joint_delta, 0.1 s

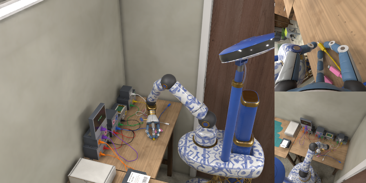R joints 10 44 -21 109 -133 -78 -167, 404 -20 861, -19 72 -66, 17 -64 -75, 23, tips 0 -19 147, 17 10 147, -17 10 147. Torso joints 507. Base. Camera 140 1453 2189, 20 -82 -54, -98 -21 -4

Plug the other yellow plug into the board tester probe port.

R501504502501503504497501t500500500i500500500m499501500 B500500500
